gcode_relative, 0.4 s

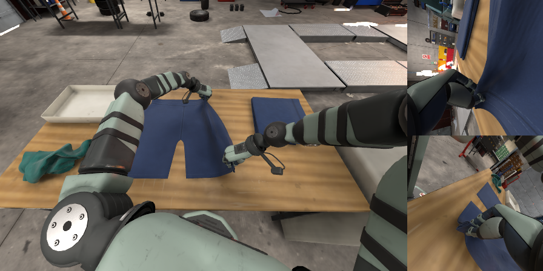R 351 1 889, -1 0 -100, -33 94 1, 0, tips 13 32 106, 18 44 106, 5 44 107, -11 39 103. L 716 228 841, 41 11 -90, -33 95 -3, 1, tips 13 -29 105, 18 -43 106, 3 -41 107, -10 -38 103. Base. Head 20 55. Camera 123 26 1373, 54 20 -82, 34 -94 0

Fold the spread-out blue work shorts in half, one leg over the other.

T1 G91 G1 X-10.4 Y31.3 Z40.6
T2 G91 G1 X-3.0 Y6.6 Z16.3 A0.0 B0.0 C0.0 S0.0
